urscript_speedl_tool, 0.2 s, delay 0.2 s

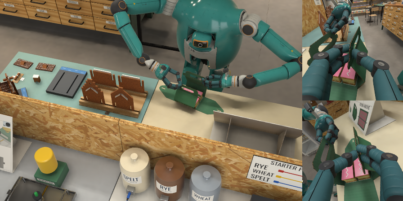R 111 1458 1383, 84 36 -41, -52 32 -79, 0, tips 0 4 142, 12 15 145, -12 23 146. L 244 1467 1406, -95 18 26, 29 16 94, 0, tips 0 5 146, 12 -9 146, -12 -7 146. Base. Camera 2454, -2 76 65, 100 3 0

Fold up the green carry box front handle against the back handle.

speedl(in_tool([-0.019, 0.002, 0.003, 0.32, -0.04, 0.82]), a=5) # right
rq_move(255) # right
set_thumb([0.000, 0.006, -0.001]) # right
set_index([0.000, 0.000, 0.000]) # right
set_middle([0.000, 0.000, 0.000]) # right
speedl(in_tool([0.000, 0.000, 0.000, 0.00, 0.00, 0.00]), a=5) # left
rq_move(255) # left
set_thumb([0.000, 0.000, 0.000]) # left
set_index([0.000, 0.000, 0.000]) # left
set_middle([0.000, 0.000, 0.000]) # left
set_base([0.000, 0.000, 0.00])
